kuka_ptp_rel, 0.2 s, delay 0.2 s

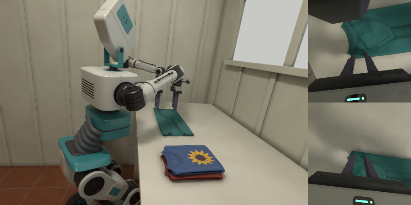R joints 110 -7 -123 43 -51 83 73, 578 -6 40, 0 0 -100, -53 -85 0, 36. L joints 112 21 -106 91 110 -82 34, 463 67 40, 0 0 -100, -53 -85 0, 36. Torso joints 205. Base. Camera -344 -832 434, 63 72 -29, 77 -63 9

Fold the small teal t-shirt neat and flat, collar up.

R: PTP_REL {A1 -0.20, A2 0.96, A3 -0.15, A4 2.00, A5 -0.38, A6 -1.79, A7 0.68}
L: PTP_REL {A1 -0.62, A2 0.00, A3 -0.32, A4 0.69, A5 -0.80, A6 0.98, A7 0.92}
